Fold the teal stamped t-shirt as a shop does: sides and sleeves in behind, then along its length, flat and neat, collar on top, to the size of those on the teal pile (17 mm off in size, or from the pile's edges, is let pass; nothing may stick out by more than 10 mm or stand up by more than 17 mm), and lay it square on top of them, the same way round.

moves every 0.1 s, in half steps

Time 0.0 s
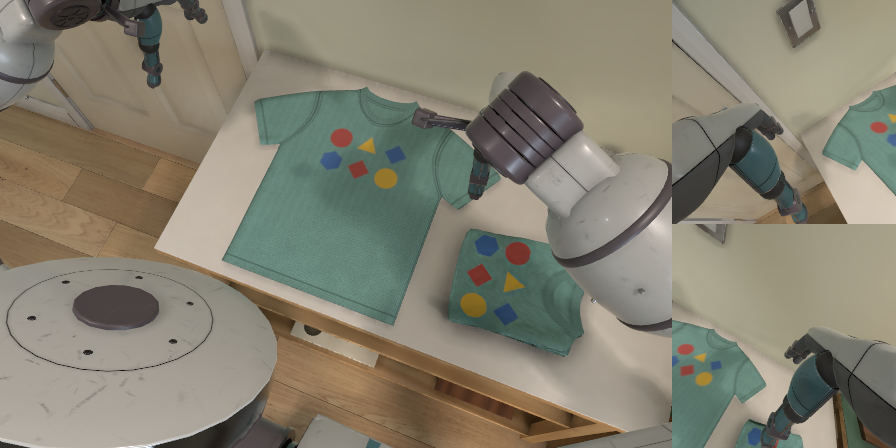C566 R540673355500600500541500591119t521486652i530630654m506630655e605661254 L419678413499600500459499409119t522514652i530370654m506370654e312682366

hold
B496500500
B485500500
B470500500
B456500500
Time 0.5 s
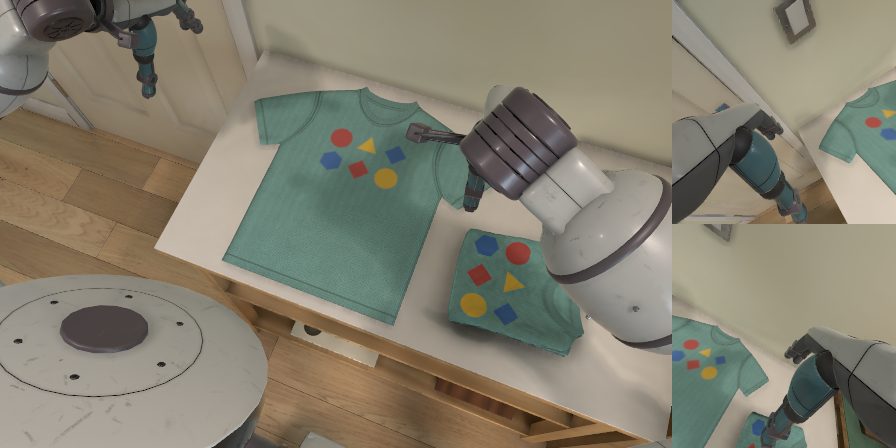C566 R537674348500600500541500591119t521486652i530630654m506630655e603661248 L416679406499600499459499409119t522514652i530370654m506370654e309682361

B447500500
B442500500
B442500499
B446500499
B453500500
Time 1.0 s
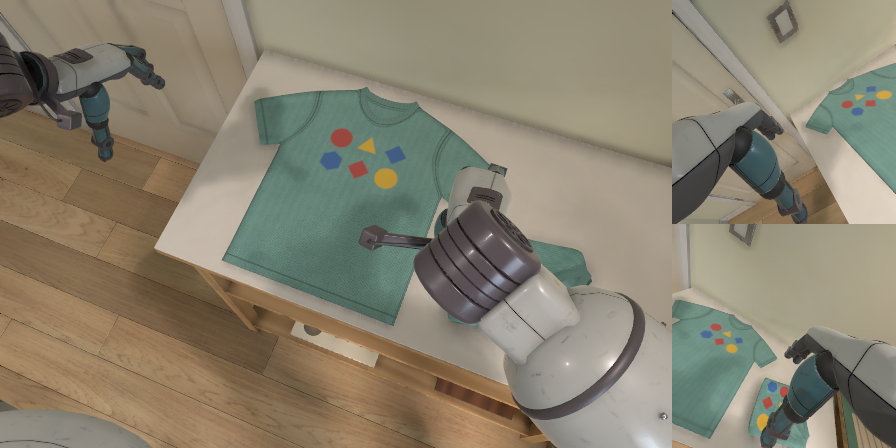C566 R524673319500600501541499591119t521486652i530630654m506630655e590661220 L403678377499600500459500409119t522514652i530370654m506370654e297682333

B464500500
B479500500
hold
hold
hold
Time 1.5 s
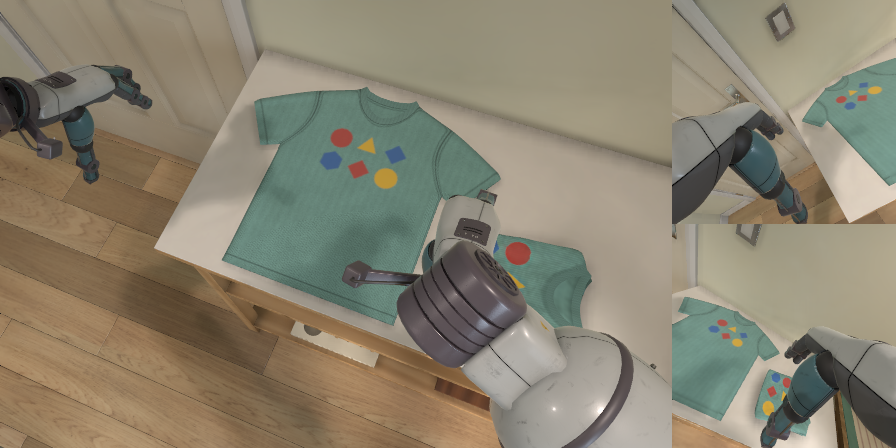C566 R521674313500600500541500591119t521486652i530630654m506630655e586661211 L400679371499600500459499409119t522514652i530370654m506370654e293682324

hold
hold
hold
hold
hold
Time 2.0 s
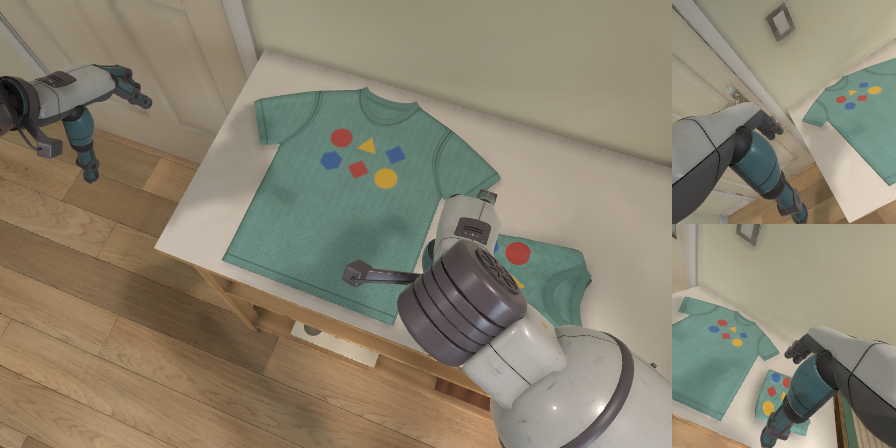C566 R521673312500600500541500591119t521486652i530630654m506630655e586661211 L400678371499600500459499409119t522514652i530370654m506370654e293682324

hold
hold
R496504499t500502501i500498501m500498500 L505502495t500498501i500502501m500502500
R494510501500498500500t500505501i500494501m500494500 L511504492500502500500t500495501i500506501m500506500
R491516503500494500500t500509501i500491501m500491500 L520510489500504500500t500491501i500509501m500509500
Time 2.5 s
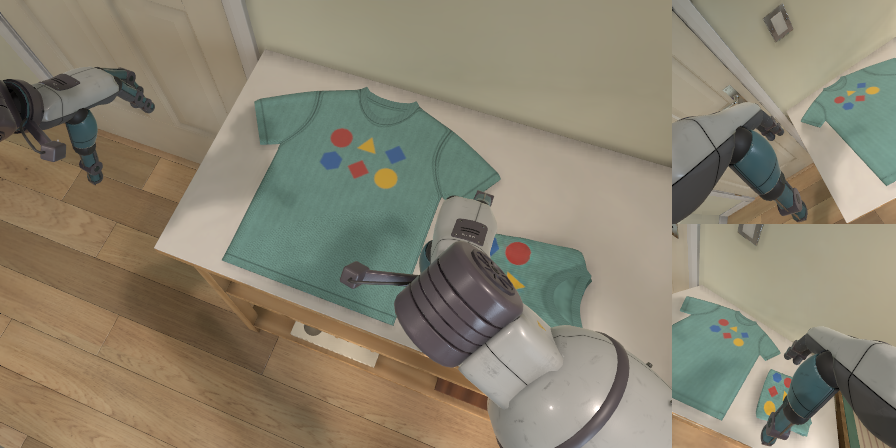C566 R520674312500600500540500592115t521490653i530625655m506627654e586661211 L401679370499600500458500409115t522510653i530375655m506374654e293682324

R487522504500492500500t500510501i500490500m500489500 L529514482500506500500t500490501i500510500m500511500
R481530505500492500500t500511500i500490500m500489500 L536518475500508500500t500489500i500510500m500511500
R477536505500490500500t500511500i500490500m500489500 L541522472500508500500t500489500i500510500m500511500
R475542504500488500500t500511500i500490500m500489500 L545528468500510500500t499489500i500510500m500511500
R473546506500488500500t500511500i500490500m500489500 L549532467500512500500t499489500i500510500m500511500
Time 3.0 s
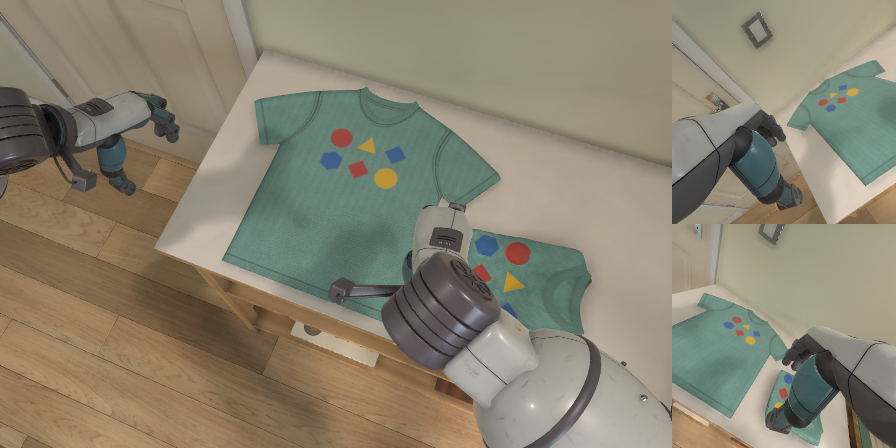C566 R515684313501600500531500595082t522507653i530609655m506609654e586665212 L412685362499600500451500413082t521493653i530391655m506391654e299687328

R475546506500488500500t500511500i500489500m500489500 L549534467500512498500t500489500i500511500m500511500
R477548507500488502500t500510500i500489500m500489500e501516496 L545538468498510498500t500490500i500511500m500511500
R477548505500486502500t500510500i500489500m500489500 L541540470498510500500t500490500i500511500m500511500
R479548505500486500500t500509500i500490500m500489500 L539540469500512500500t500491500i500510500m500510500
R479550505500488500500t500508500i500495500m500495500 L537540471500512498500t500492500i500505500m500505500
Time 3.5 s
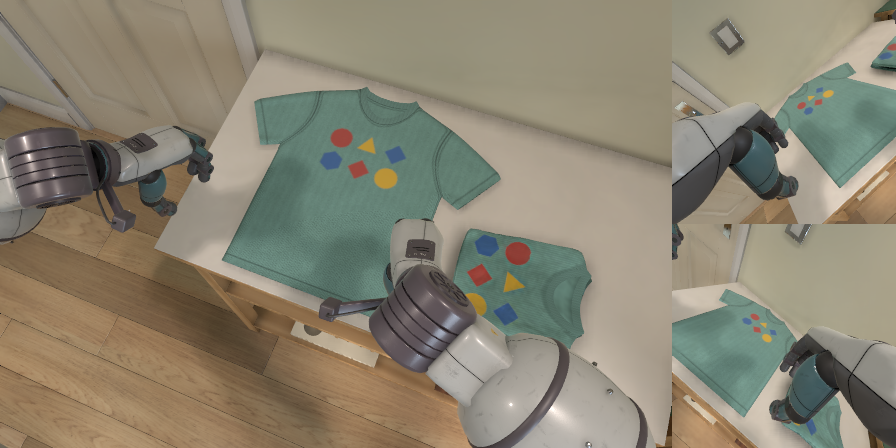C566 R508697315500600500519500598050t521522653i530592655m506592655e586671213 L424696354499600500442500419050t521478653i530408655m506407654e307694331

R481550503502488500500t500502500i500496500m500496500 L534544475500512498500t500498500i500504500m500504500
R483548504502488500500t500503500 L532546476500512500500t500497500
R485550504500488500500i500496500 L530544476500510500500i500504500e508520499
R485550504500490502500t500509498i500493498m500496499 L526546478500508500500t501490498i500507498m500504499
R486552502500492502500t500501500i500500499m499500500 L523548479500508498500t500499500i500500499m499500500
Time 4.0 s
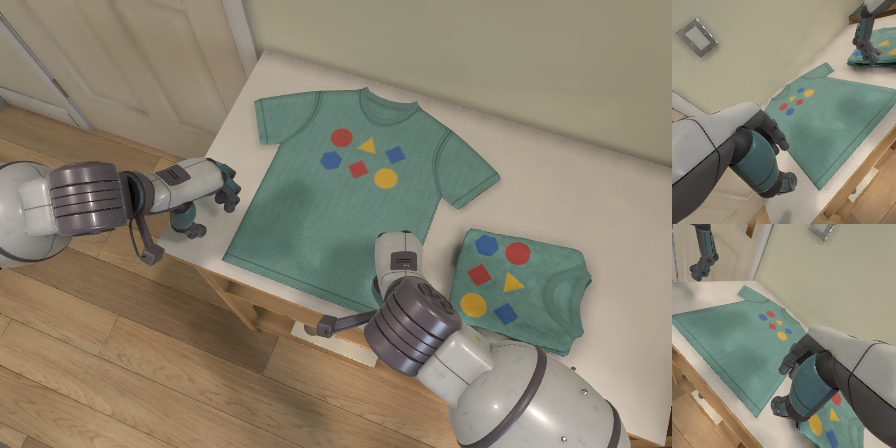C566 R504711316500600500509500600038t522529653i530586654m506589654e585678212 L433708348499600500434500424038t522471653i530414654m506411654e310700331

R488550502500494500500i500503500m500501500 L521552481500508498500i500497500m500499500
R490550502502494500500e497516495 L519556481
R491550503 L515554484498504500500
R493544503500496500500 L512550486500504500500
R494536501500496500500 L510544489500504500500
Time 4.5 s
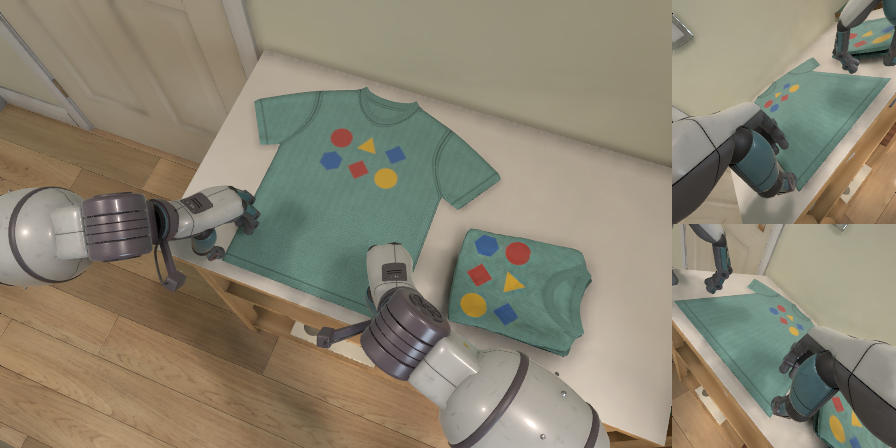C566 R501724316500600500504500600044t521526653i530590654m506590654e584683212 L437723343500600500431500428044t521474653i530410654m506410654e311708328

R494528501500496500500 L507536493
R498520500 L505524497
R498514500 L503514496
L500508498
hold
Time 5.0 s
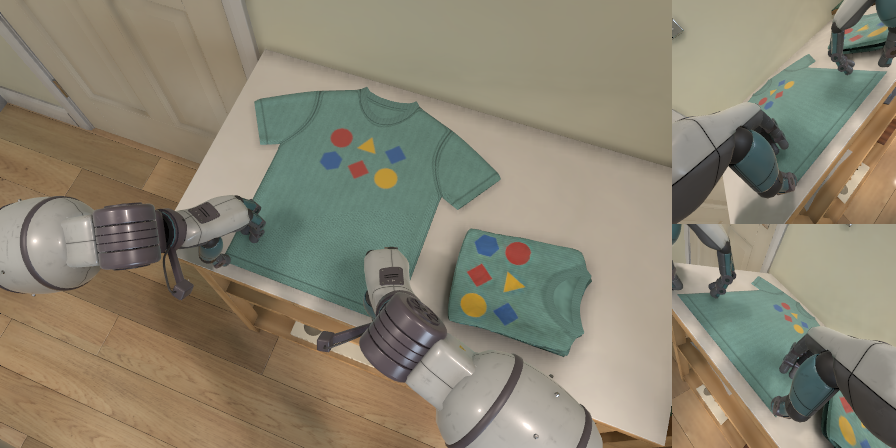C566 R500727316500600500503500600044t521526653i530590654m506590654e584686211 L438728342500600500430500428044t521474653i530410654m506410654e311711327

hold
hold
R500504500 L500504500
R500510500 L500508498
R500514500 L500512498500502500500
R500516498 L500514498
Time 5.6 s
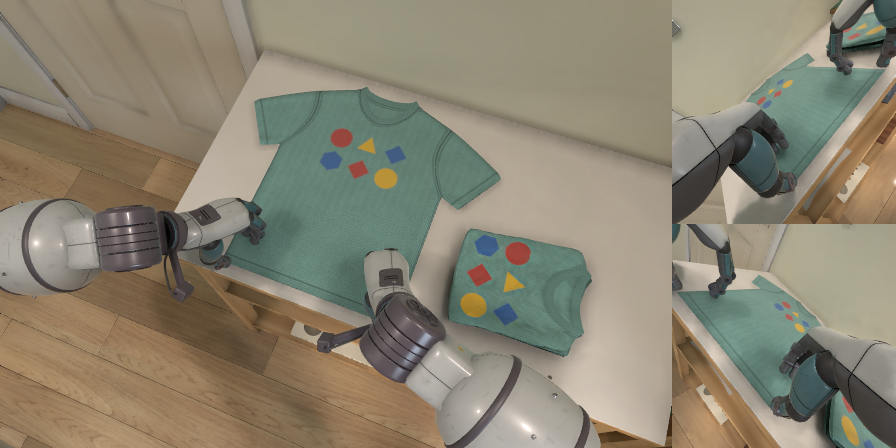C566 R500730316500600500503500600044t521526653i530590654m506590654e584687211 L438730342500600500430500429044t521474653i530410654m506410654e310712326

R500518498 L498516498
R500518498 L498516498
R500514498 L500514500
R500510500 L500510500
L500506500
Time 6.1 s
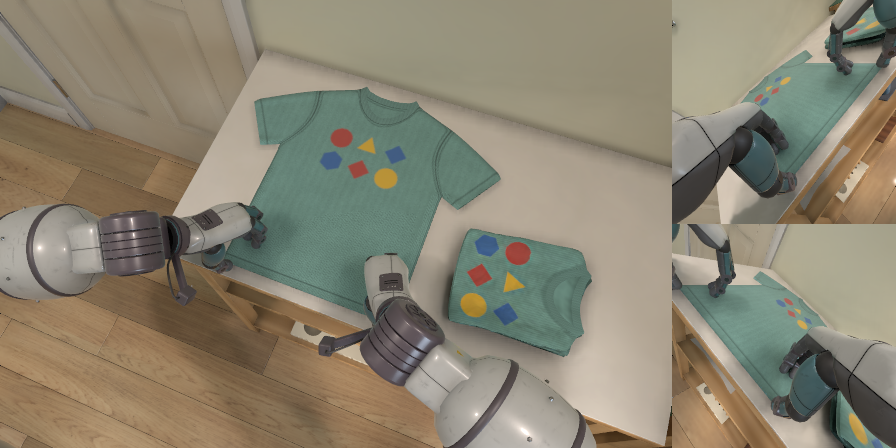C566 R500733316500600500503500600044t521526653i530590654m506590654e583689210 L438733342500600500430500429044t521474653i530410654m506410654e309713324

hold
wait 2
L500500500
R500504500 L500502500
R500506500 L500506500
R500506500 L500506500
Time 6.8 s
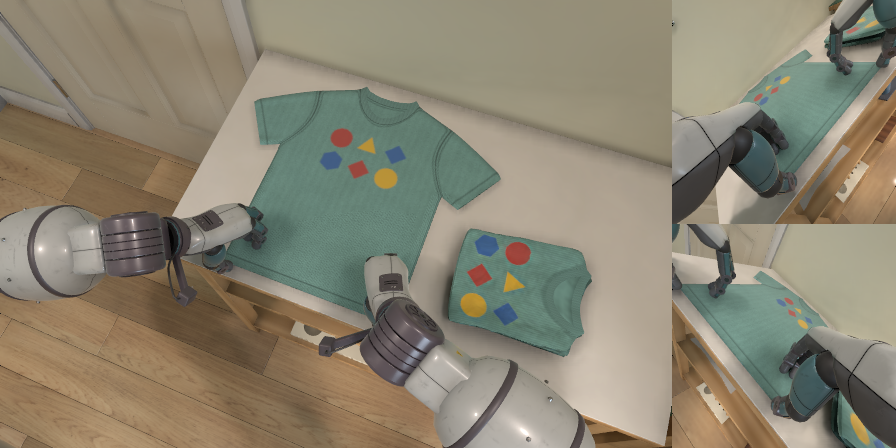C566 R500734316500600500503500600044t521526653i530590654m506590654e583689210 L438734342500600500430500429044t521474653i530410654m506410654e309713324

R500506500 L500506500
R500506500 L500506500
R500508500 L500506500
L500506500
hold
L500508500
hold
Rt500499500
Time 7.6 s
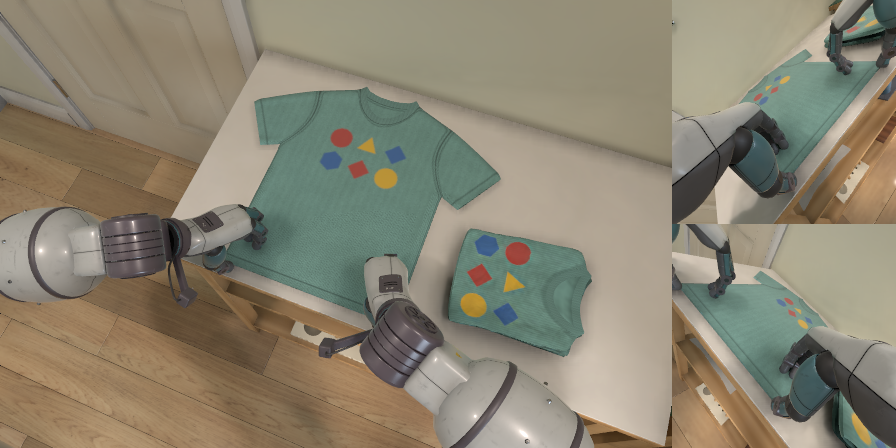C566 R500735316500600501503499600044t521526653i530590654m506590654e583690210 L438735342500600500430500429044t521474653i530410655m506410654e308714324

hold
Li501500501m500500501
Ri501501501m500501501
Rt500504500i500498501m500497501 Lt500496500i500503500m500503500
Rt500505500i500496500m500495500 L500506500t500494500i500506500m500505500
Rt500505500i500494500m500495500 Li500506500
Rt500504500i500493500m500494500 Lt500495500i500506500m500505500
R500506498t500504500m500495500 Lt500495500i500506500m500505500
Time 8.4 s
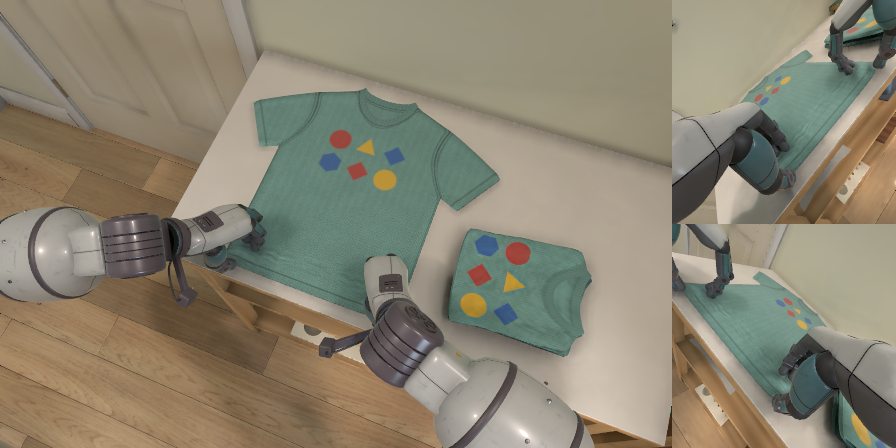C566 R500734316500600501503499600033t521531653i530585655m506584655e583690210 L438735342500600501430501429032t521468653i530416655m506415654e308714324

Rt500504500i500494500m500495500 Li500507500m500505500
R500508498t500504500i500493500m500494500 Lt500496500i500507500m500505500
Rt500504500i500493500m500494500 L498508500t500496500i500507499m500505500
Rt500504500i500493500m500494500 Lt500495500i500508499m500505500
Rt500505500i500492500m500494500 Lt500495500m500505500
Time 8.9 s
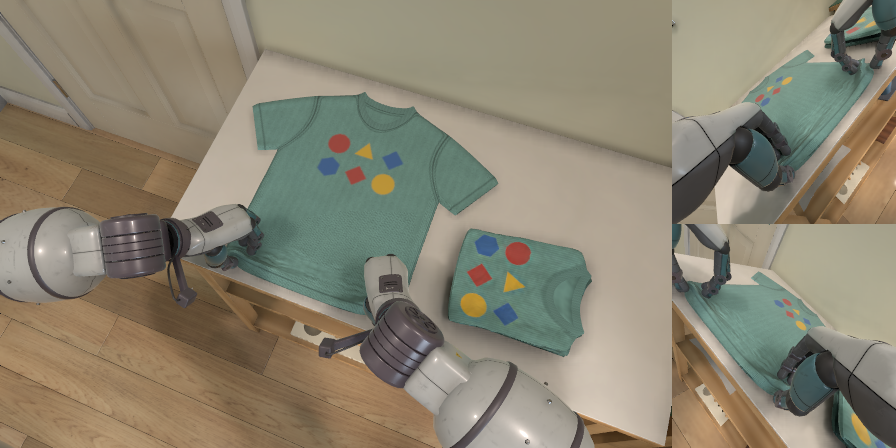C566 R500734316500600501503499600019t522537653i530577655m506576655e583690210 L438735342500600501430501429018t522463654i530425655m506423654e308714324

Rt500505500i500492500m500494500 L500506500t500495500i500505500m500505500
R500508498t500505500i500492499m500494499 Lt500494500i500505500m500505500
Rt500505500i500491499m500494499 Lt500494500i500505500m500505500
R500506498t499505500i500492499m500494500 Lt500494500i500506500m500505500
Rt499505500m500495500 Lt500494499i500506499m500505500
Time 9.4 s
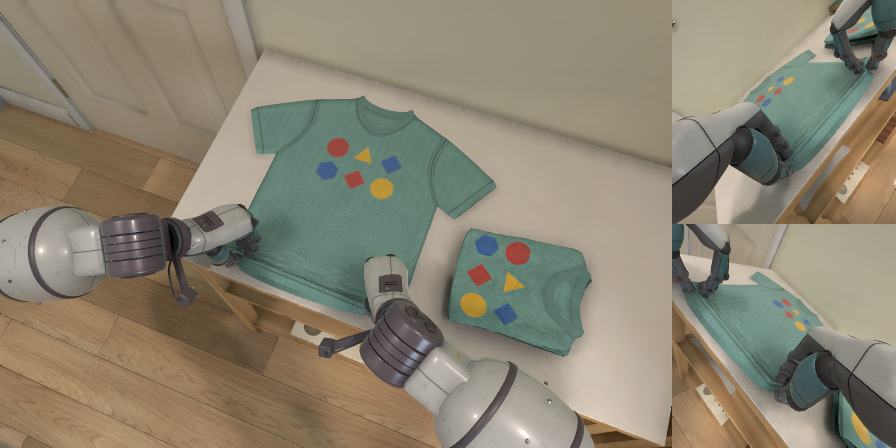C566 R500734316500600501503499600004t522543654i530567655m506568655e583690210 L438734342500600500430501429004t522455654i530431655m506430655e309714324

R502508500t499506500i500500499m500495500 Lt500494499i500507499m500505500
Rt500507499m500494499 Lt499494499i500507499m500505500
Rt499508499m500494499 Li500503500m500505500
Rt500509497i500493498m500498498 Lt499499500i500501500m500505500
R500506500500500500500t502521492i499484495m500494496 Lt500498499i500502499m500503499
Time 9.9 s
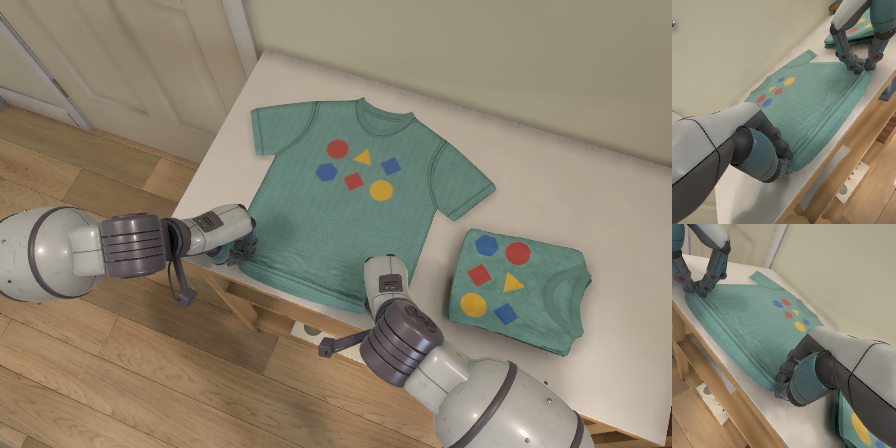C566 R500734316500600500503500600000t522546654i530567655m506565655e583690210 L438734342500600501430501429000t521453654i530434656m506435655e309714324

Rt503533486i499476491m501490494 Lt501485495i499511496m500504497
Rt504536484i499475489m501488494 Lt503472489i498519492m500508495
R502506498 Lt504464484i498525489m501511494
R502508498 Lm501510495
hold
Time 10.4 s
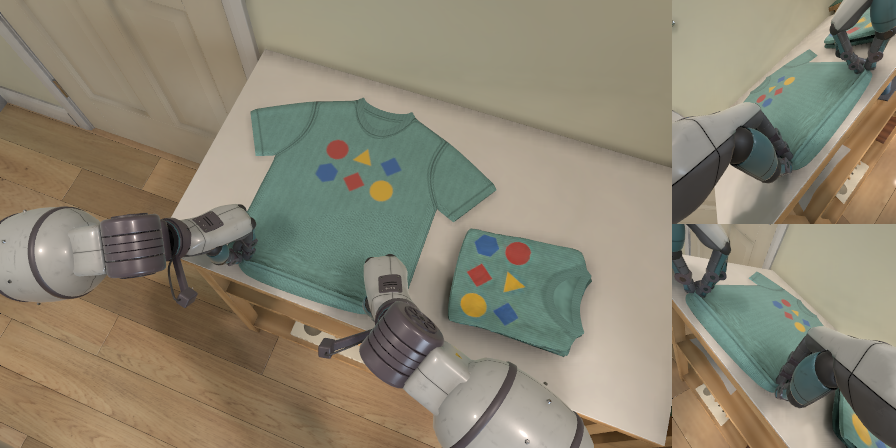C566 R500734316500600501502499600000t521546654i528565655m506563653e583690210 L438734342500600500430500429000t521452653i530436655m507437654e308714324

hold
L500508500
R502506498
hold
hold
R502508500
L498506500
Ri500476489
hold
R502506498 L500508500
hold
hold
R500508500
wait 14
R500500498 L498500502
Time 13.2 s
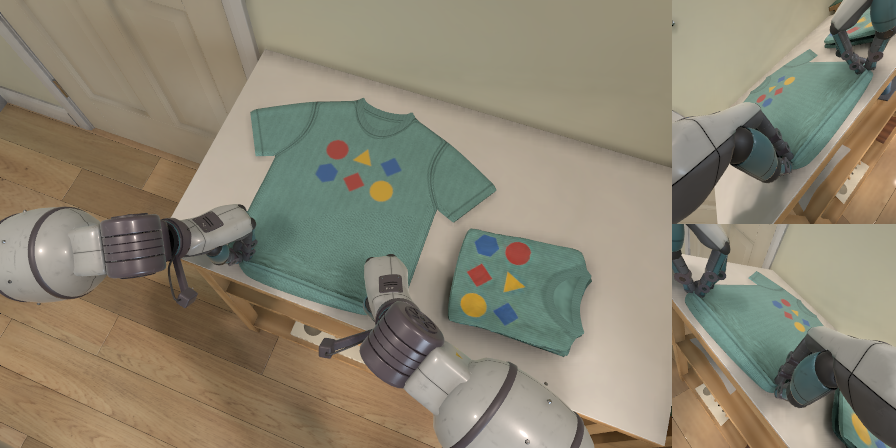C566 R500734316500600501503499600000t522546654i531564655m506562653e583690209 L438735342500600500430500429000t521451653i531436655m506437654e308714324

R500492498 L498492502
R500478500 L498478500
R498464500498500500500 L498464500
R496454497 L496454499
R496448497 L494450499
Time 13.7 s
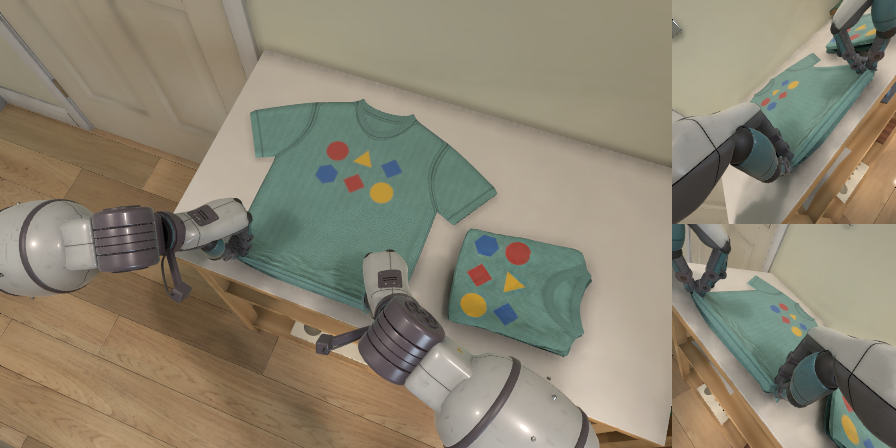C566 R499727316500600500503500600000t522546654i531564655m506561653e584687211 L437727342500600500430500429000t521451653i531437655m506437654e310711326

R496446497502498500500e503474507 L494446499500500498500
R496446497e506472503 L494446497502502498500
R497446495504498501500e504474503 L494446497502502498500
R495446495504498499500 L494446499503502496500
R495446495504498499500 L494448499503502496500
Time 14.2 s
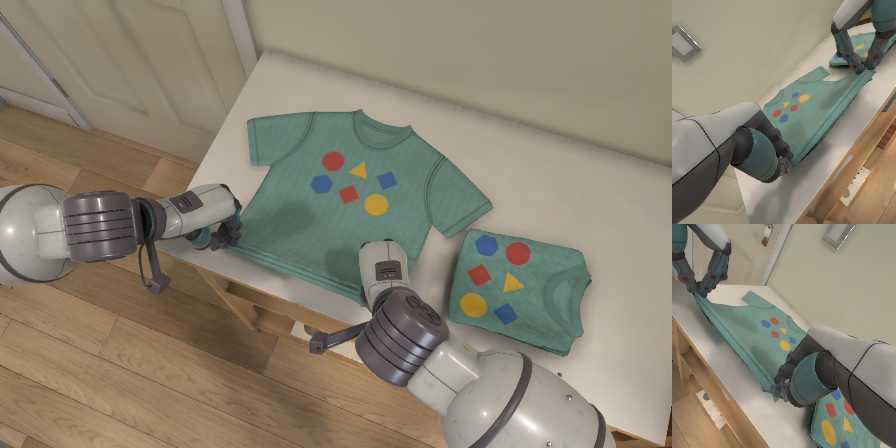C566 R498713315500600503501497600000t521547654i531564655m506560652e585681213 L436713341502600502429503430000t521451653i531437655m506437654e310706329

R494444497504498501500 L492446497503502496500
R495446495504498501500 L492446497502502498500
R495448495504498501500 L492448497504502499500e498470512
R494454497504498501500 L492454497
R494460497 L492460497502500498500
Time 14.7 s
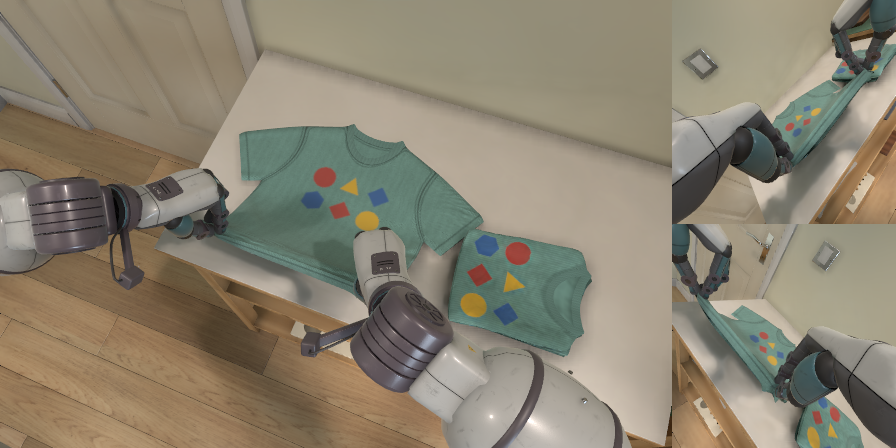C566 R497698314500600507499493600000t521547654i531564655m506560652e585675214 L434698341505600505428507431000t521451653i531437655m506437654e311699332

R496472497502498500500 L496472497
R496482499 L498484500500502498500
Re500490502 L500492500
R500498500 L498498500500500500500
hold
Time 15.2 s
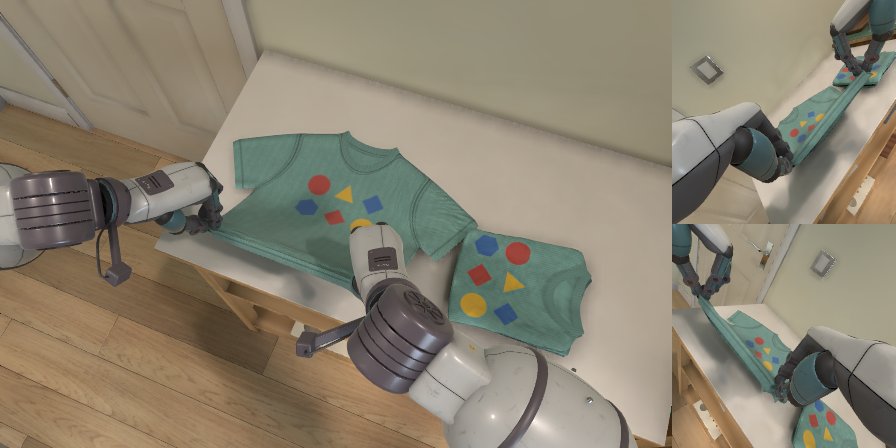C566 R496694314500600508499492600000t521547654i531564655m506560652e585673215 L434694340506600506428508431000t521451653i531437655m506437654e311697333

hold
hold
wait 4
R498496500 L498496502
R496490499502500498500 L496490501
R492480499 L492480501502500498500
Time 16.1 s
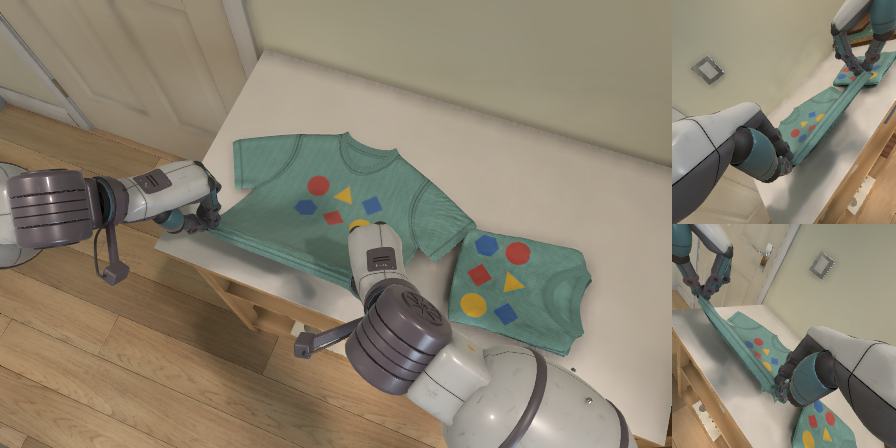C566 R496692314500600509499491600000t521547654i531564655m506560652e585673215 L433692340506600506428508431000t521451653i531437655m506437654e310696333

R490472499502500500500 L490474499
R486464500504500501500 L486466498503502496500
R484458500504498499500 L484458500503502496500
R482452497506498499500 L482450499505500497500
R482446495t504536484 L480446497505500497500
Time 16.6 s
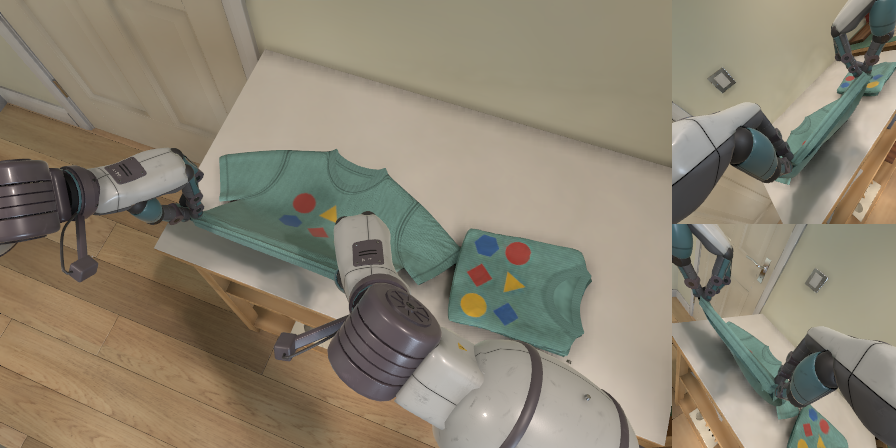C566 R491681313500599513498487599000t521547654i531564655m506560652e584669220 L429681340510599509428513432000t521451653i531437655m506437654e308692333

R485444494506500501500e498468514 L484444496505502497500
R487440492506498499500 L487442494503502496500
R491442491504498499500 L491442491503502496500
R494442489504498501500 L493442491
R494442489 L493442491502500498500
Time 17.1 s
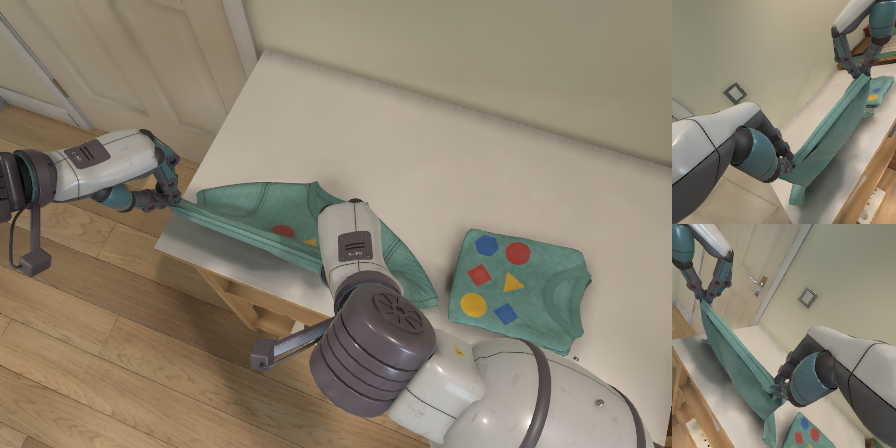C566 R489665311500598518497482598000t521548654i531564655m506560652e584661223 L426665338513599512427517434000t521451653i531437655m506437654e309684335

R494442489504498501500 L494442489503500496500
R494442489 L492442489503502496500
R494442487504500501500e497466504 L492442489
R494440487504500501500e495464505 L492442489502502498500
R494440485504498501500e495468505 L494442487502502498500
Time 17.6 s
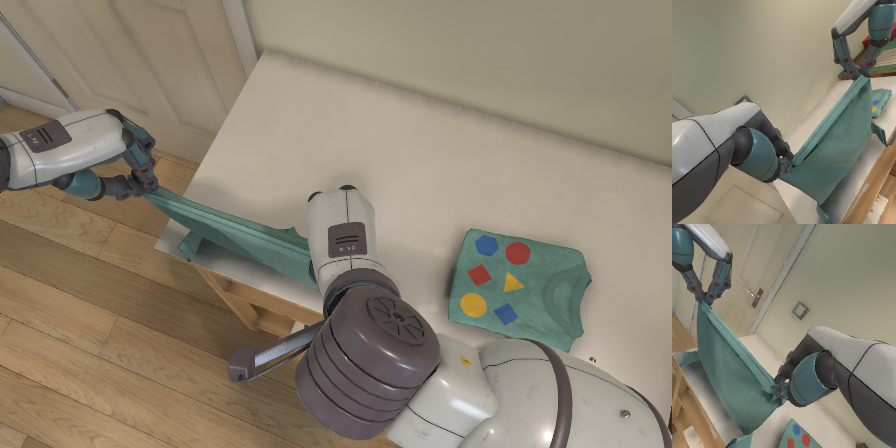C566 R487649308499598521496479598000t521548654i531564655m506560652e583652226 L424649335516598514427521435000t521451653i531437655m506437654e313676339

R492442485e495468507 L494442487502500498500e493444503
R492442485502498498500e495468507 L492442487502500498500e484438498
R492440485504498499500 L490440486503502496500
R492444485 L492444487503502496500
R494448487502500500500 L494448487e502458502
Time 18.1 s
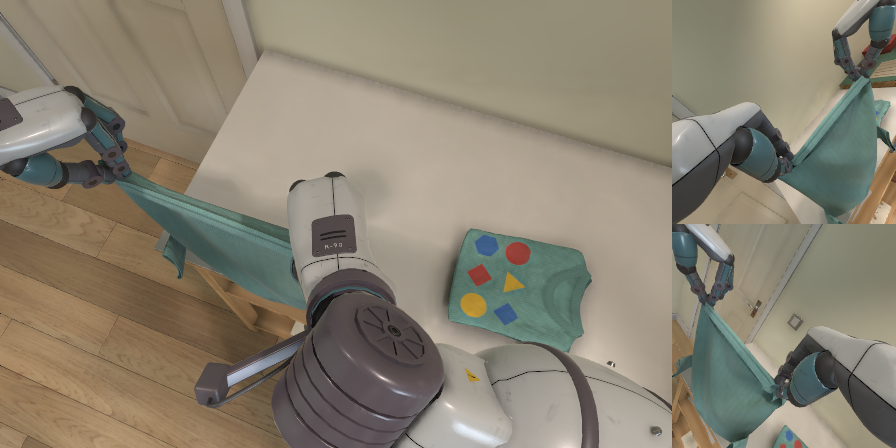C566 R485633304499597524495476597000t521548654i531564655m506560652e581644228 L423633331518597516427524436000t521451653i531437655m506437654e314664341

R496454489504498501500 L496454487502500498500e487448492
R496462489 L494462489e489460492
R496470489 L493470491500502498500
R497478495 L497480495500502498500i498523489
R500488500 L500488500
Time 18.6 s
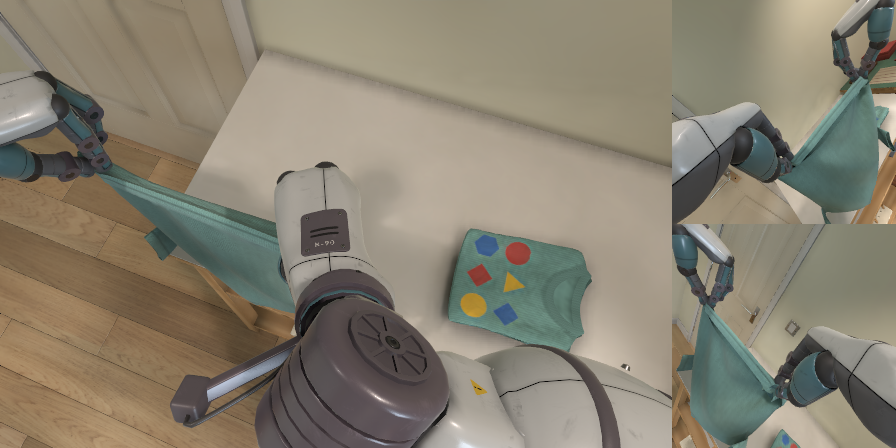C566 R484625302499597526494474596000t521548654i531564655m506560652e579638229 L422625329520597517427526437000t520451653i530437655m506437654e313655340

R500496500 L500494500
R500498498
R500498498502500500500
hold
hold
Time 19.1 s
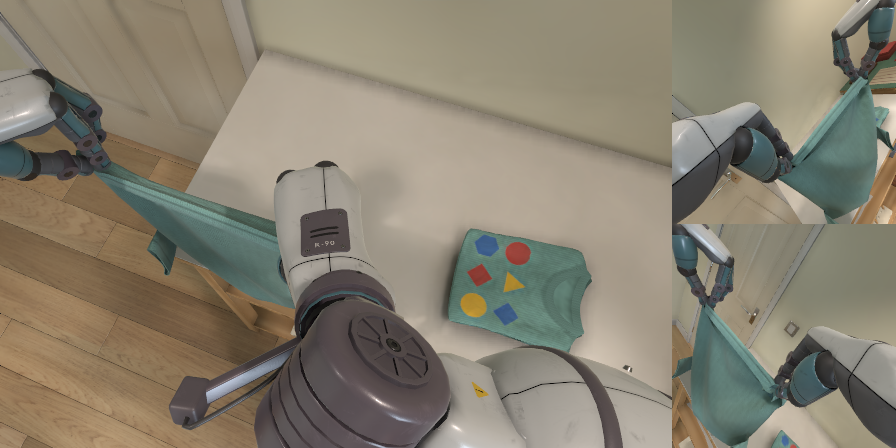C566 R484624302499596526494474596000t521548654i531564655m506560652e579638229 L422624329520597517427526437000t520451653i530437655m506437654e313654340

hold
hold
hold
hold
hold
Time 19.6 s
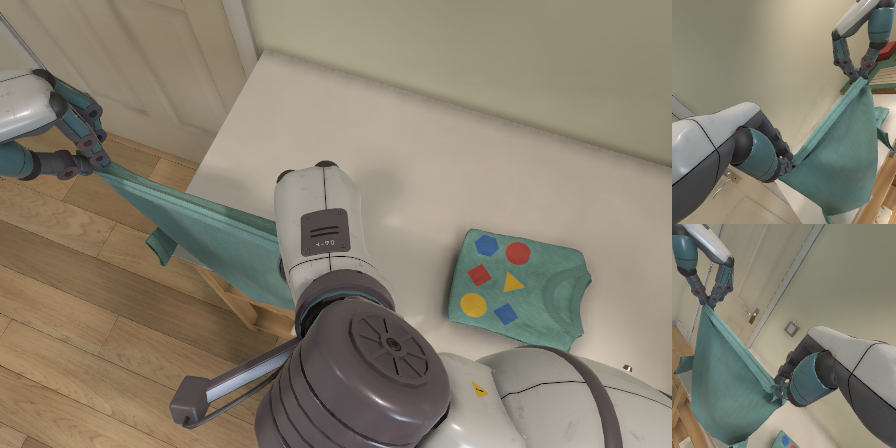C566 R484624302499596526494474596000t521548654i531564655m506560652e579638229 L422625329520597517427526437000t520451653i530437655m506437654e313654340

hold
hold
hold
hold
hold
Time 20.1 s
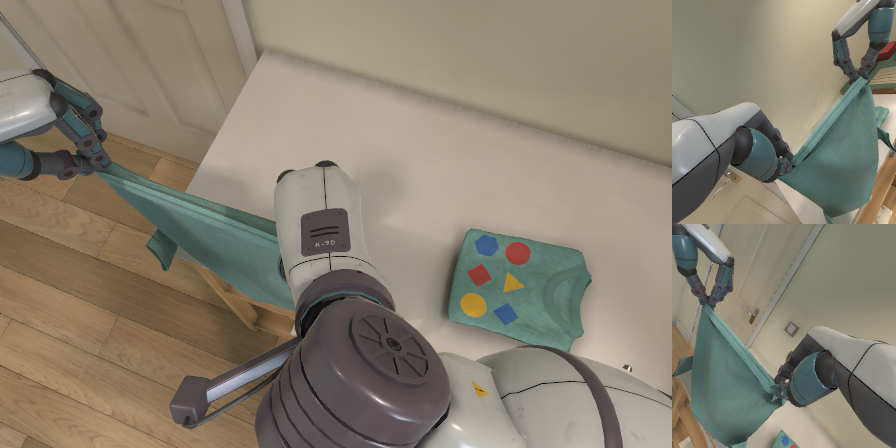C566 R484624302499596526494474596000t521548654i531564655m506560652e579638229 L422625329520597517427526437000t520451653i530437655m506437654e313654340

hold
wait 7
R500504498 L498504498
R499508494498498500500 L499508496
R498514490 L497512491500502502500
R496518487498498500500 L494516487498502502500
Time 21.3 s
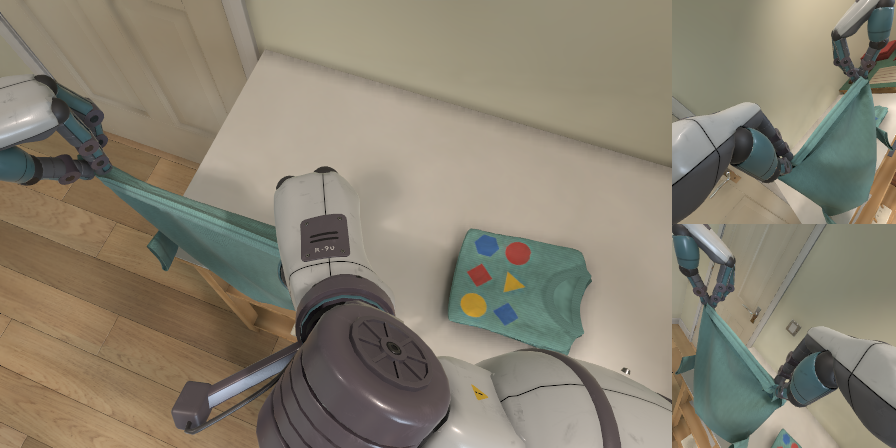C566 R483626301498597525493475596000t521548654i531564655m506560652e580639228 L421626328519597517426525438000t520451653i530437655m506437654e312655340

R494522485496498499500 L494522483497502504500
R494528485494498499500 L494528483497502504500
R496536489494496499500 L494536487495504503500
R497542493494496501500e508520487 L495542491495504505500
R498548498492496501500e508522489 L501548496495504507500
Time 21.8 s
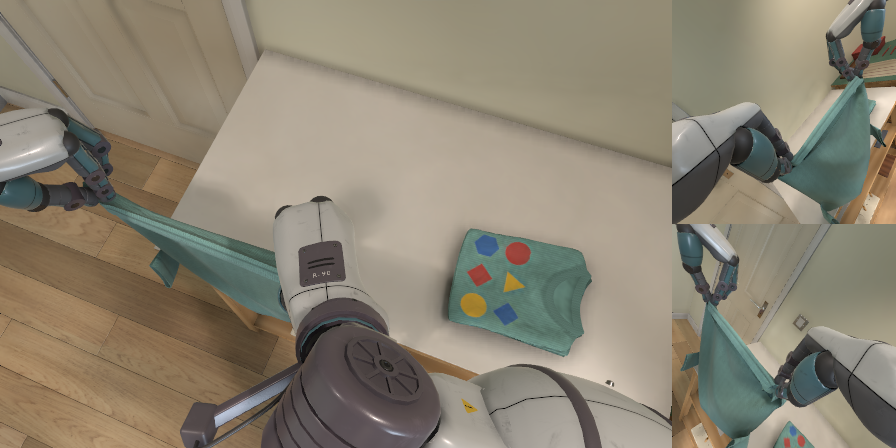C566 R482635298498598521491479597000t521548654i531564655m506560652e581643226 L420635324516598513424521439000t520451653i530436655m506437654e309659338

R502554500490496499500e505524497 L502554500495504509500
R503558505488496498500e502526498 L501558504495502509500
R501558506488498498500e507524497 L501558506493502509500
R501558506490498499500 L503558505493504507500
R501558504490496499500 L504558503495504507500
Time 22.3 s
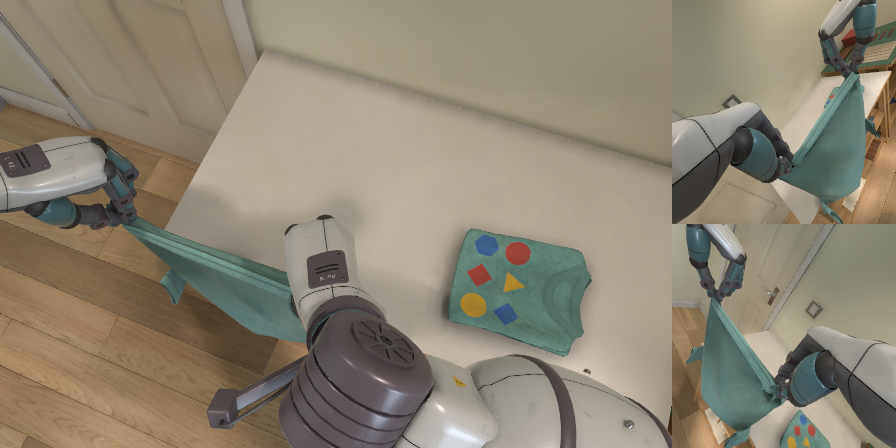C566 R482651298499599511488489599000t521548654i531564655m506560652e582650225 L420651324509599507420511440000t520451653i530436655m506437654e306666336

R501556506490496499500 L503556505495504509500
R501556506490498499500 L503556507493502509500
R502554510492498499500 L503554509495500505500
R506552513494500499500 L504552513497500504500e484522487
R509554520496502499500 L509552520497498504500e487520490
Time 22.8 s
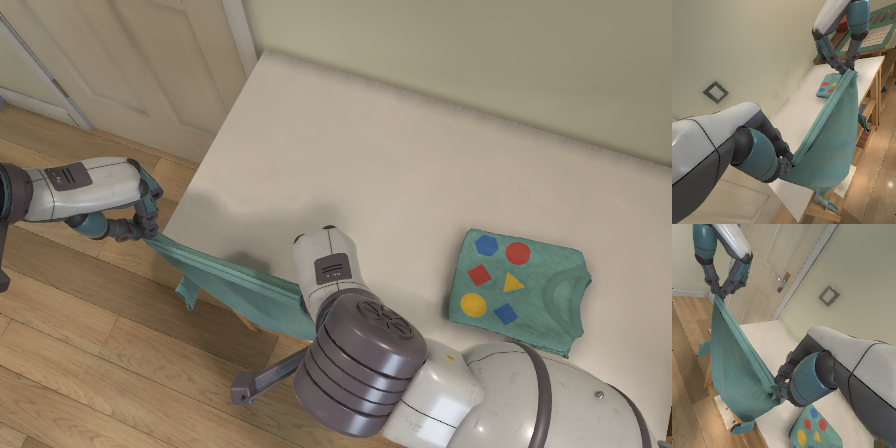C566 R483666300500600503486497599000t521548653i531564655m506560653e583657226 L421666326503600502419503441000t520451653i530436655m506436654e303673334

R512552526498502500500 L512552526
R515550535498504500500 L515550533500498502500
R516546539498504500500 L517546537500498502500
R516540539498502500500 L516540539500496502500
R518534539500502500500 L516534539500496500500
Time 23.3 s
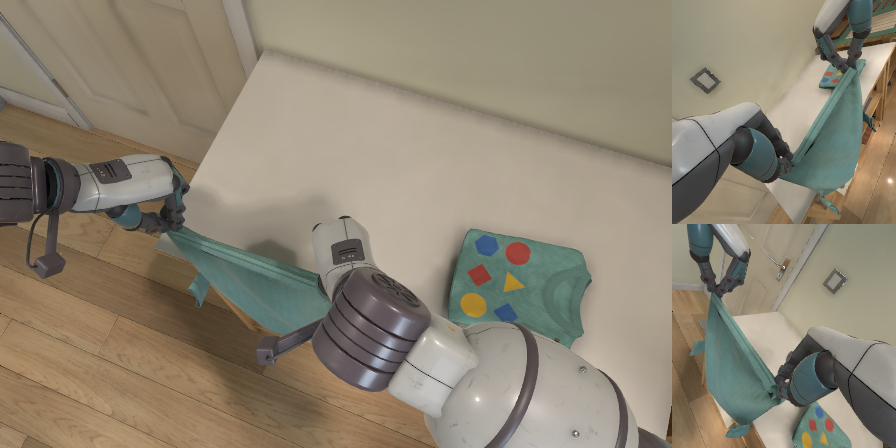C566 R487679309500600500488500599000t521548653i531564655m506560653e583665227 L425679335500600500421500439000t520451653i530436655m506436654e303679333

R518528539500504500500 L518528539500496500500
R520524543500504500500e497510508 L520524543
R521520548500504500500 L521520550502496500500
R523520552502504500500 L523518552502496498500
R524518554502504500500 L523516552500496498500
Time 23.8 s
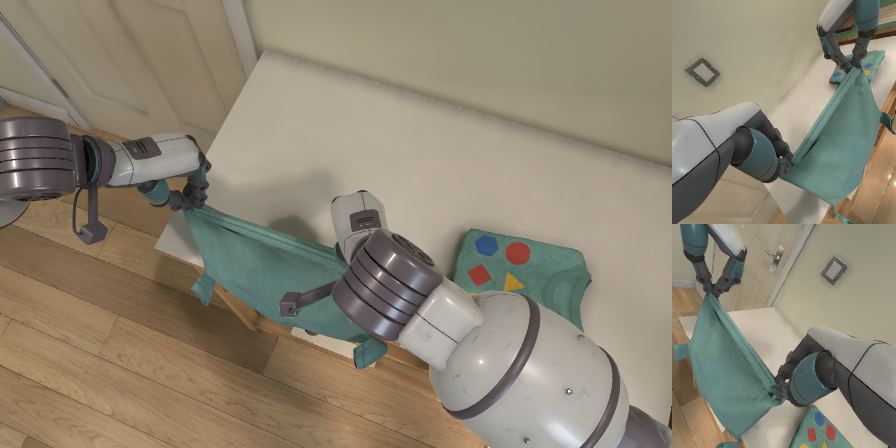C566 R492686321500600500492500600000t521548653i531564655m506560653e582669229 L430686347500600500423500437000t520451653i530436655m506436654e307684335

R525518552502504498500 L522518554500496500500
R523518552500504498500 L522520554502496500500
R523522550500504500500 L523520552502496498500
R523524548502504500500e496508512 L521522550502494498500e515508506
R519526545502504500500 L521526546
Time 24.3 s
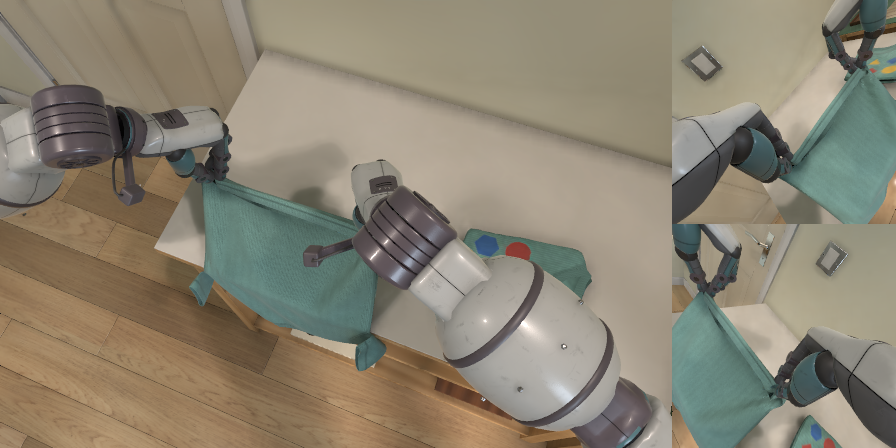C566 R498692335500600500495500600000t521548653i531564655m506560653e580673234 L436692361500600500425500433000t520451653i530436655m506436654e313688337

R520526543502504500500 L520528543502496500500
R520530543502504500500 L519532545500496500500
R520534543502504498500 L519532545500496498500
R518536543500504498500 L520532543502496498500
R518534543500504500500 L518534543502496500500
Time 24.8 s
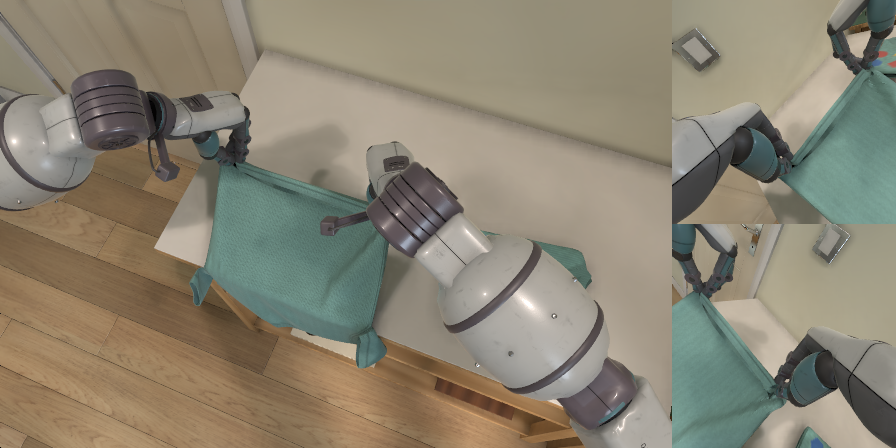C566 R503700347500600500499500600000t521548653i531564655m506560653e577678238 L441700373500600500428500431000t520451653i530436655m506436654e318692339

R518534541502504500500e492512513 L518534541
R520534541502504500500e492510511 L518534541502496500500
R520532543 L518532543502496498500
R520530543500502498500 L519530545500496498500
R519530545500504498500 L519530545
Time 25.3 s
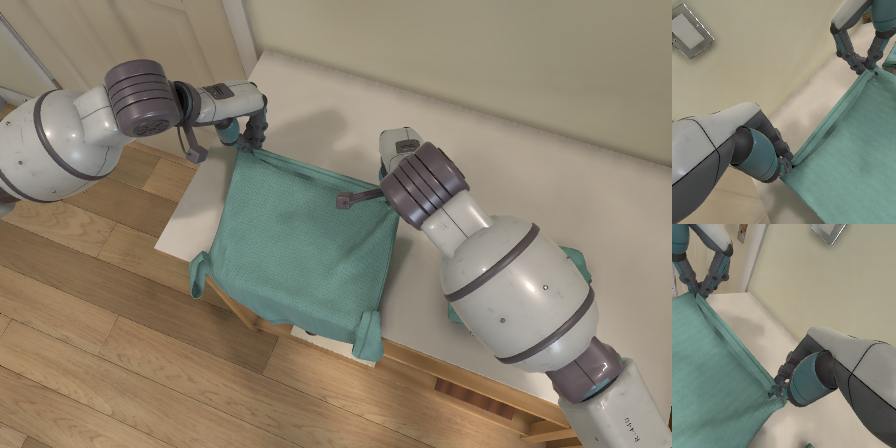C566 R508709359500600500502500600000t521548653i531564655m506560653e575681243 L446709385500600500430500429000t520451653i530437655m506436654e324696340

R519528545502504500500 L519528545502498500500
R521528546 L521528546502498500500
R521526546502502500500e489506521 L521526546
R519524545 L519526545502498498500e523504508
R519524547500502498500 L519526547502496498500
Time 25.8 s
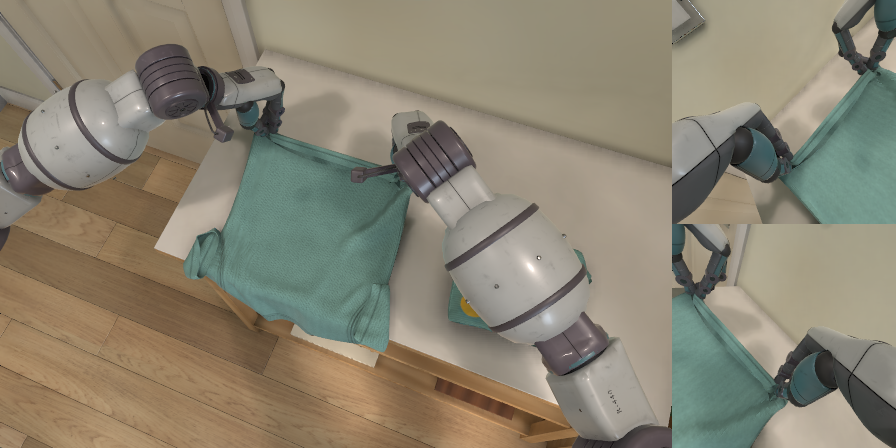C566 R513717372499600500504500600000t521548653i531564655m506560653e571684249 L452717398500600500431500428000t520451653i530437655m506436654e331699342

R521526548500504498500 L519524547
R521526548 L521524548
R521522546502502500500 L521524548500498500500
R520520543502502500500 L520520543
R518518539 L518518539502498500500
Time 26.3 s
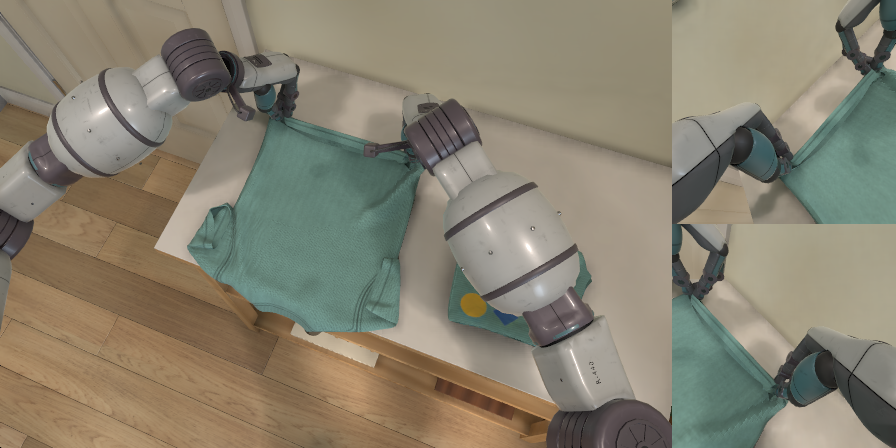C566 R519723385500600500506500600000t521548653i531564655m506560653e566687256 L457723411500600499433499426000t520451653i530437655m506436654e340701344

R515516535 L515516535
R514514530502502498500e489498517 L512514530502498500500
R511512524 L510510526
R507506519 L509508520
R506506513 L506506513
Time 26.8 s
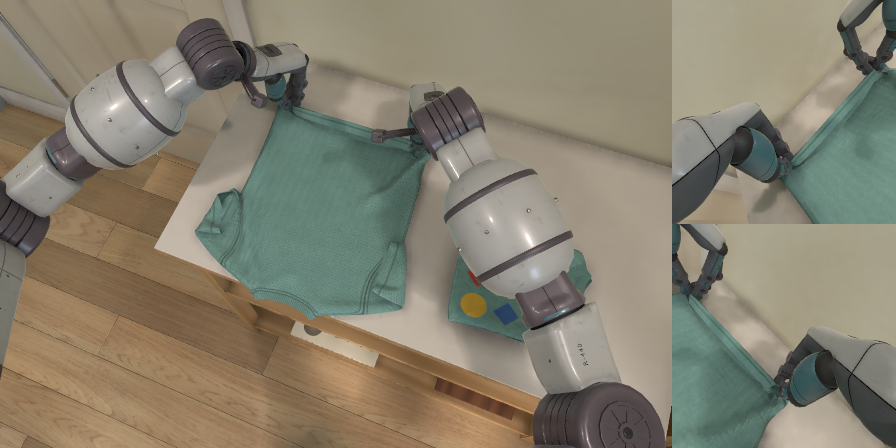C566 R522727392500600500507500600000t521548653i531564655m506560653e563687260 L460727419500600500433500425000t520451653i530437655m506436654e346702346

R505504509500502500500 L503504509
L501502504
L500500502500498498500
hold
hold
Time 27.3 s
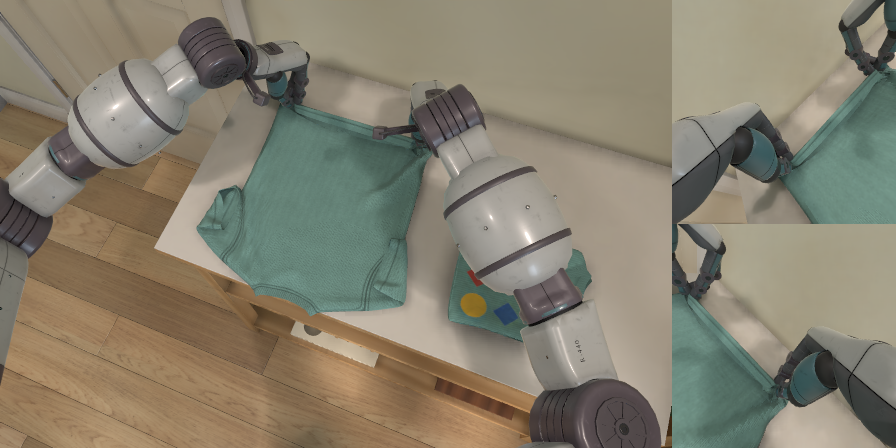C566 R523727394500600500508500600000t521548653i531564655m506560653e562687261 L460727420501600500434500425000t520451653i530437655m506436654e346702346

R502504502502500500500 L502502500502500500500
R501508504 L502506502502500498500
R503510507504500501500 L503510505504500499500
R503512507506498499500 L503512509505500497500
R505514507506500499500 L503514509505500497500e492504497
